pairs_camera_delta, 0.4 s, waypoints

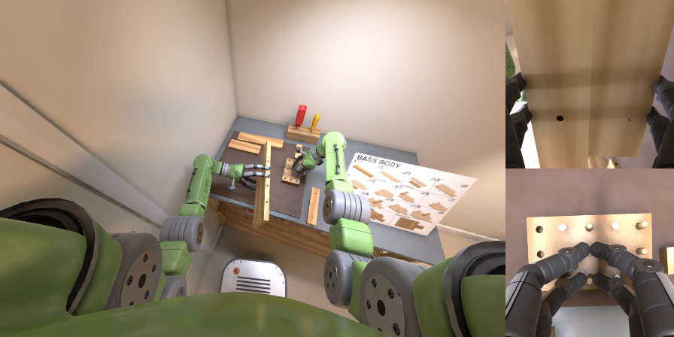R 230 2 879, -37 41 83, 30 -80 52, 0, tips 18 -7 147, 18 8 147, -18 10 147, -18 -11 147. L 38 48 760, 95 25 21, -31 50 81, 120, tips 19 69 147, 18 -67 147, -18 -67 146, -18 68 146. Base. Camera 797, 0 -55 -83

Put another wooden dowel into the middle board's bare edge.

R: position x=+0 y=-7 z=-11 rotation rx=+0.0 ry=-0.1 rz=+0.0 thumb thumb_x=+0 thumb_y=+4 thumb_z=-2 index index_x=+0 index_y=-7 index_z=-3 middle middle_x=+0 middle_y=-9 middle_z=-3 ring ring_x=+0 ring_y=+10 ring_z=-3 | L: position x=+0 y=-1 z=+0 rotation rx=-0.2 ry=+0.0 rz=+0.0 grip=-15 thumb thumb_x=+0 thumb_y=-39 thumb_z=+3 index index_x=+0 index_y=+58 index_z=-2 middle middle_x=+0 middle_y=+62 middle_z=-4 ring ring_x=+0 ring_y=-61 ring_z=-4 | base forward=+0 left=+0 turn_left=+0.0
